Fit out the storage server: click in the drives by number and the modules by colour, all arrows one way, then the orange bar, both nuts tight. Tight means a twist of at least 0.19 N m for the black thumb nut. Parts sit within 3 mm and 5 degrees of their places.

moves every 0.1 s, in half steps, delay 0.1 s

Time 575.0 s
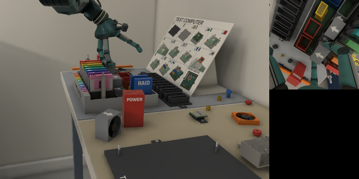C519 R479557503520598497408518464115t500384631i535520655m464521655e448495433

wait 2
R500502500503502498500
R501504497504504495500
R501510497
R499514498
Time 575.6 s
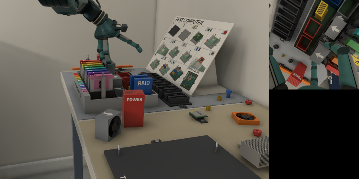C519 R479558503522598498408520465115t500384631i535520655m464521655e448495433

R500516500
R500518500
R500518500
R500518500
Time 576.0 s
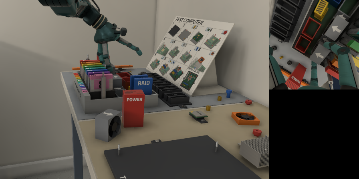C519 R479561503522597498408520466115t500384631i535520655m464521655e448495434

R499516498
hold
hold
Ri505503500m495503500
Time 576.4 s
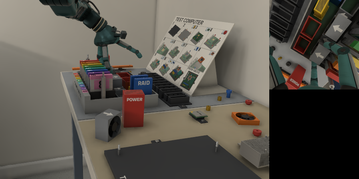C519 R479563503522597498408520466115t500384631i535520655m464521655e448495434

Ri517510499m486508499
Ri521512499m481511499
Ri515508498m488507499
Ri500500499m500500499
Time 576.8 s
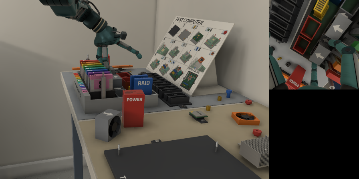C519 R479564503522598498408520466138t500384631i550529655m450529655e448495434

Ri493496498m507496499
Ri488493497
Ri493496499
Ri499500500
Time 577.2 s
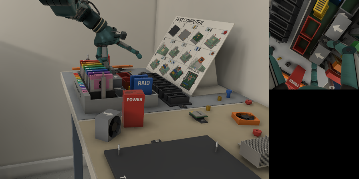C519 R479564503522597498408520466128t500384631i542524652m454526654e448495434

Ri503502501m501500499
Ri503502500
hold
R500496500501500502500
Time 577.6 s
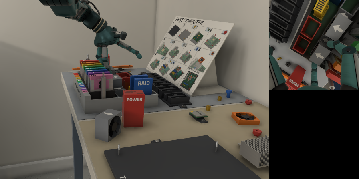C519 R479564503522597498408520466129t500384631i544525652m455526653e448495434

R499482498501500509500
R498468497501502521500
R498472497502502529500
R497486495502500529500
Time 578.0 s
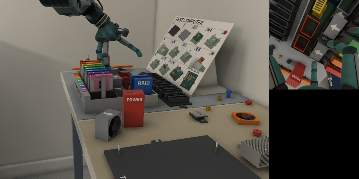C519 R478560503512599499406511467129t500384631i545526652m455526653e449496433

R498494497501500521500
hold
hold
hold
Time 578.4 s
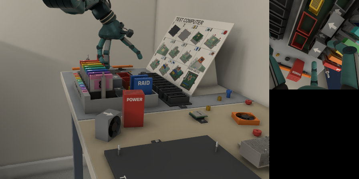C519 R478558502500600500406500467129t500384631i545526652m455526653e452496431

Ri491495500m510495500
Ri485491502m516491501
Ri485492502m515491501
Ri485491500m515491500
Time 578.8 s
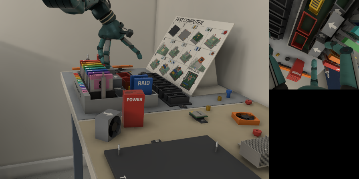C519 R478558502500600500406500467114t500384631i535520653m466520653e452496431

Ri486492499m513492499
hold
hold
hold
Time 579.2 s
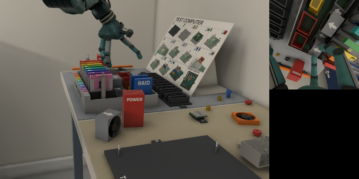C519 R478558502500600500406500467091t500384631i520512653m480512653e452496431

hold
R500506500
R500510500
R500514500
R500518500
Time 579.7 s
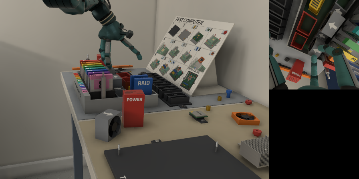C519 R478560502500600500406500467090t500384631i519511653m481511653e452496431

R499520498
R499526498
R499532498
R500532500
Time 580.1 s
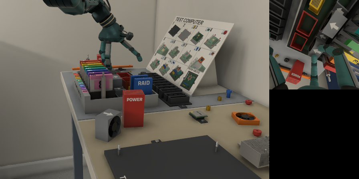C519 R478562502500600500406500467089t500384631i519511652m481511652e452496432

Rm500500501
R499520498
R499520498500500500500i499500502m500500502
hold
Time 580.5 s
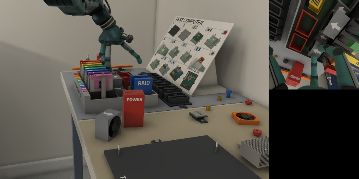C519 R478563502500600500406500467089t500384631i519511652m482511652e452495433

R499518498
R499504498
R502486496
R510464486499504498500i501500499m499500499
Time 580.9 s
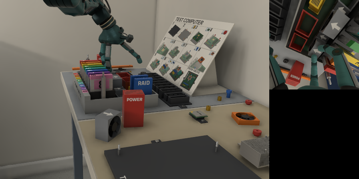C519 R478563502500600500406500466089t500384631i518511653m482510653e452496432

R523450469501508497500
R543460441501514497500
R562476422500520496500
R569490415500524493500
